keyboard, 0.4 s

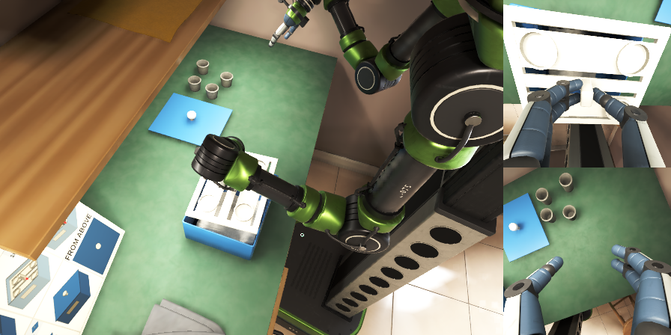R 157 669 1050, -34 92 20, 58 4 81, 71, tips 0 -45 146, 12 44 147, -12 43 147. L 13 730 478, 10 99 11, 26 -13 96, 10, tips 0 13 144, 12 -15 147, -12 -15 146. Base. Camera 934, 7 81 58, 100 -9 0

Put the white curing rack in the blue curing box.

L> d2 f11 s1 e1 x10 thumb 0 1 0 middle 0 1 -1
